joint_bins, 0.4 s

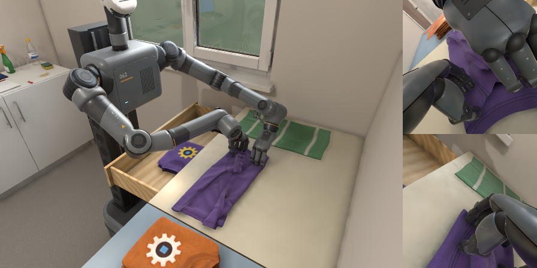R joints 54 8 -59 78 67 -61 -29, 494 200 155, -1 1 -100, -7 100 1, 38, tips 17 20 124, 26 74 125, 6 74 125, -15 74 121. L joints 39 45 -33 78 89 -76 -63, 602 212 153, 0 0 -100, -8 100 0, 37, tips 17 -20 124, 26 -74 125, 6 -74 125, -15 -74 121. Torso joints 602. Base. Camera 957 -645 911, -51 65 -57, 80 61 -2

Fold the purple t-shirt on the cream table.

127 127 127 124 128 130 126 98 128 128 128 128 128 128 128 128 128 128 128 128 129 126 127 124 128 129 126 100 128 128 128 128 128 128 128 128 128 128 128 128 128 128 128 128
